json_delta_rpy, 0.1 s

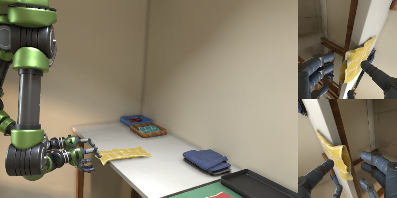R 381 -35 803, 87 12 -48, -49 15 -86, 49, tips 0 -34 145, 12 32 146, -12 33 146. L 399 57 805, 82 -30 -49, 52 5 85, 49, tips 0 34 145, 12 -32 147, -12 -32 147. Base. Camera -96 -1167 1376, 55 81 -20, 83 -55 6

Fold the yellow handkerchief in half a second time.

{"right": {"position": {"x": 4.5, "y": -0.8, "z": -1.8}, "rotation": {"roll": -0.2, "pitch": -0.9, "yaw": -0.4}, "grip": 0.40}, "left": {"position": {"x": 2.5, "y": -0.3, "z": -0.6}, "rotation": {"roll": -0.5, "pitch": -0.5, "yaw": 0.0}}}
